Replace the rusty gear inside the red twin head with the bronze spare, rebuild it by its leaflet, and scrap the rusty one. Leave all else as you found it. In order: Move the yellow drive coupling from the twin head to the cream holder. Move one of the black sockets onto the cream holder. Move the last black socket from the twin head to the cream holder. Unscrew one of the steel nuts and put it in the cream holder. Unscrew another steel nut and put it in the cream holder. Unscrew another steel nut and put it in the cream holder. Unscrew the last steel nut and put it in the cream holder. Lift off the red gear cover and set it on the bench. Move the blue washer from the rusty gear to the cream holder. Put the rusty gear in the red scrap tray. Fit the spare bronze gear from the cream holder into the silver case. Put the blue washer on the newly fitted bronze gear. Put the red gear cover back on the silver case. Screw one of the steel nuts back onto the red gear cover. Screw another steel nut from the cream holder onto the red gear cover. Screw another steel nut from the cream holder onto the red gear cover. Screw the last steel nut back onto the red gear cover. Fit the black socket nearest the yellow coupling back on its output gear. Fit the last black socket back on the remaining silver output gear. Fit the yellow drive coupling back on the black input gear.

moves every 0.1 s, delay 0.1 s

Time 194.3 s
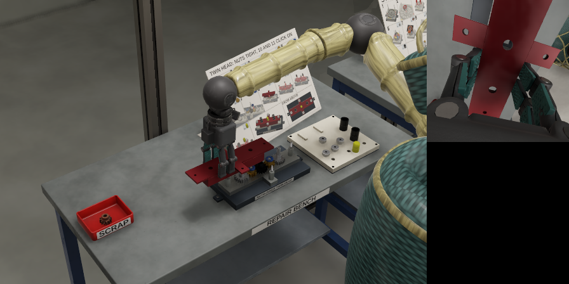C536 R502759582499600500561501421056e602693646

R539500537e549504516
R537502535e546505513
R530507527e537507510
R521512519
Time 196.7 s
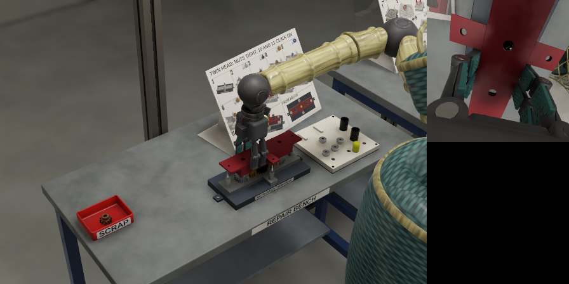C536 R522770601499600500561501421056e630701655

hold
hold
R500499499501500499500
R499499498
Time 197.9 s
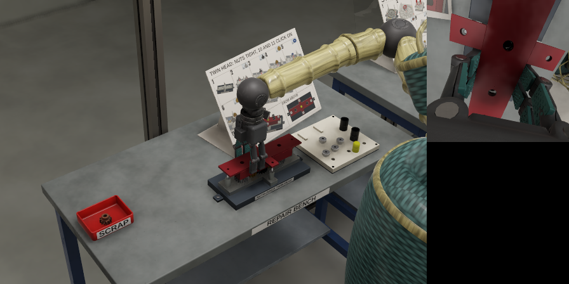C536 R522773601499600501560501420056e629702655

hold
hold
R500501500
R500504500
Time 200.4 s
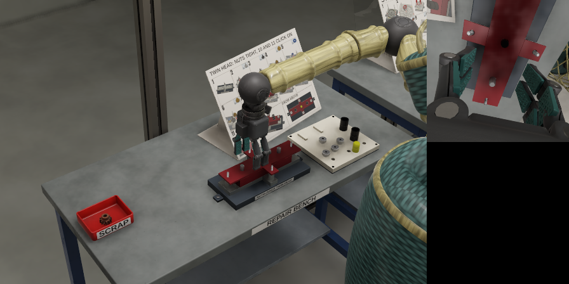C536 R524768601499600501560501420073e631700655

R537491522e546500504
R544496527e553504503
R545499528e554507501
R545500527e555509499
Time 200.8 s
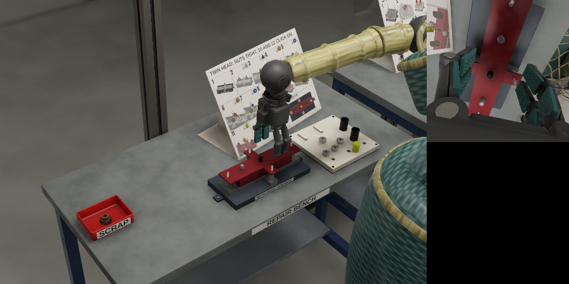C536 R540764612499600501560501420073e650700656

R545500527e555509496
R546500528e555509493
R546500528e554512491
R546500528e554514489
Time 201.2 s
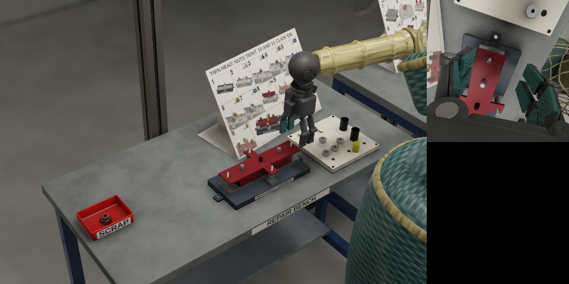C536 R560764624499600501560501420073e675704655

R545500528e551512486
R545500527e549513484
R545500527e548514482
R543504526e543516482
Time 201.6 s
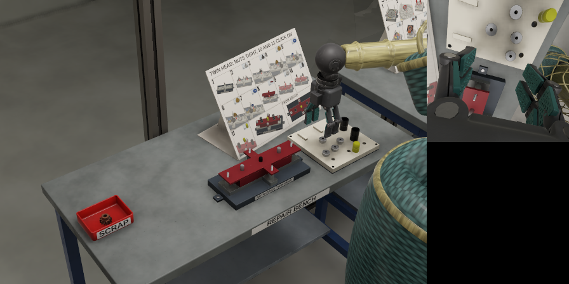C536 R580764636499600501560501420073e698710648

R540511524500499499500
R530519519
R519525512
R508521505
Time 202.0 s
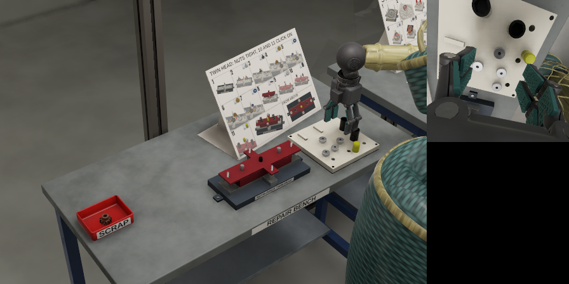C536 R595770645499600500561501421073e716717640

R503510501
hold
hold
hold
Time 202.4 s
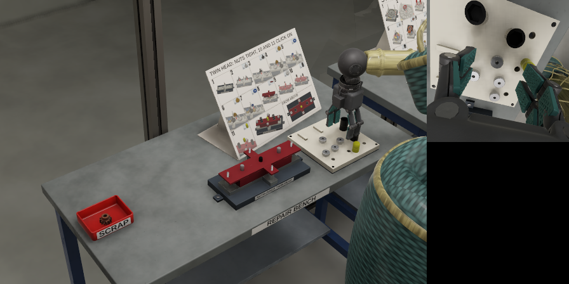C536 R597775646499600500561501421073e718719639

R498500500
R498499499501500500464
R499499499
hold
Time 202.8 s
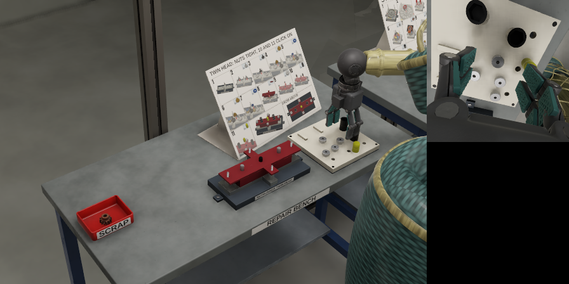C536 R597774646499600501561501421069e718719639

hold
hold
hold
R500502499
R500517500
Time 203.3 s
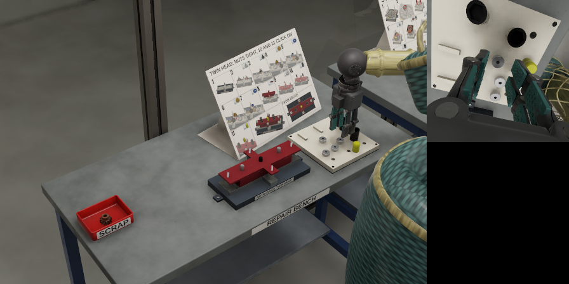C536 R597774646499600501561501421037e718719639

R499531500
R500528500
R500515499
R500505499500500500500
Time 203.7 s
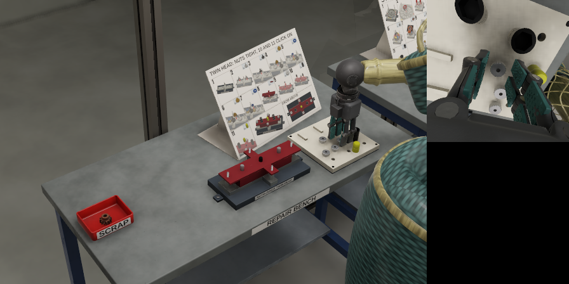C536 R596784647500600501561501421038e717720640

hold
hold
R500500499500500500462
R500499499
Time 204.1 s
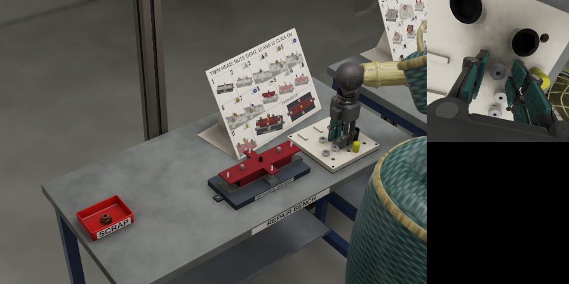C536 R596786646500600501561501421037e717720640

hold
hold
hold
hold
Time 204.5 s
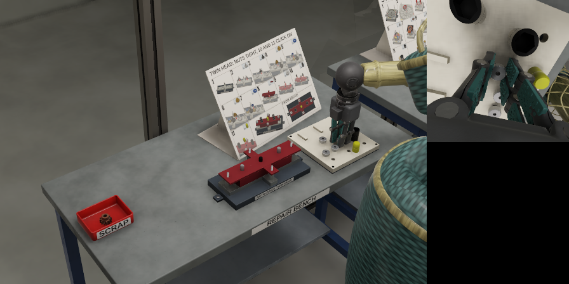C536 R597786646500600501561501421020e717720640

R499494500
R499484500
R497471498500495500500
R493460496500485500500e493493503
